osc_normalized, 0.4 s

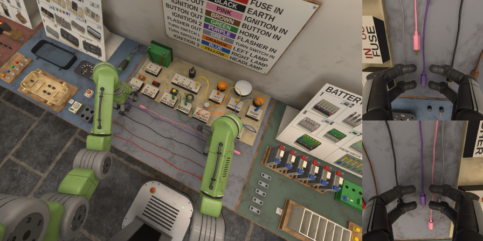R 500 -98 20, 0 0 -100, 100 -2 0, 23, tips 18 -19 130, 18 19 131, -18 19 130, -18 -19 130. L 505 349 21, 7 -1 -100, -100 1 -7, 22, tips 18 19 131, 18 -19 131, -18 -19 130, -18 19 131. Base. Camera 297 -50 790, 29 16 -94, 46 -89 -1

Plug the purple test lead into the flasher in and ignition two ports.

[-0.001, -0.004, -0.115, -0.001, 0.002, 0.015, 0.63, 0.000, 0.000, 0.000, 0.000, 0.000, 0.000, 0.000, 0.000, 0.000, 0.000, 0.000, 0.000, -0.002, -0.003, -0.116, 0.004, -0.011, 0.015, 0.64, 0.000, 0.000, 0.000, 0.000, 0.000, 0.000, 0.000, 0.000, 0.000, 0.000, 0.000, 0.000, 0.000, 0.000, 0.000]
